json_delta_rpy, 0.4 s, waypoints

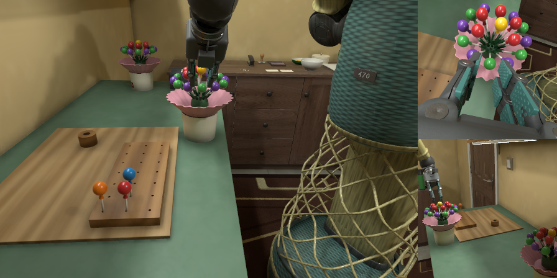R 606 -165 222, -26 -62 -74, -89 44 -6, 29. Camera 917 392 380, -46 -76 -46, -86 51 2

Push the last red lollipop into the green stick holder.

{"arm": {"position": {"x": 71.8, "y": 55.9, "z": 3.2}, "rotation": {"roll": 10.5, "pitch": -5.8, "yaw": 0.0}}}
